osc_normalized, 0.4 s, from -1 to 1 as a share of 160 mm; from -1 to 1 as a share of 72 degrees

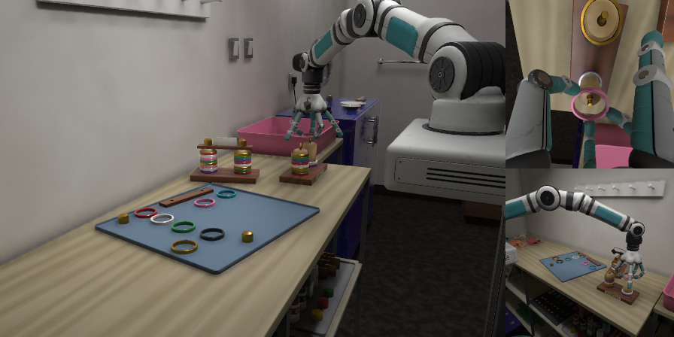R 553 -521 130, -1 1 -100, 74 -67 -1, 54, tips 0 -37 138, 105 -34 136, 20 28 135, -20 27 135, -102 -33 138. Base. Camera 36 965 443, 43 -86 -27, -89 -45 0

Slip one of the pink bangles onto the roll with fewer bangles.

[-0.002, -0.005, -0.370, 0.000, 0.000, 0.000, 0.51, 0.000, 0.000, 0.000, 0.000, 0.000, 0.000, 0.000, 0.000, 0.000, 0.000, 0.000, 0.000, 0.000, 0.000, 0.000, 0.000, 0.000, 0.000]
